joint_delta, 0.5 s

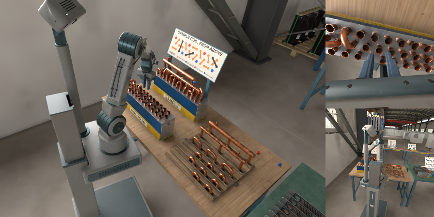R joints -17 17 30 114 -11 51 24, 376 290 232, 0 0 -100, 48 -88 0, 24. Torso joints 535. Base. Camera -142 -850 1097, 38 67 -64, 89 -45 6

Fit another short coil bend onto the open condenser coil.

R583438430596550451554500 B500500500
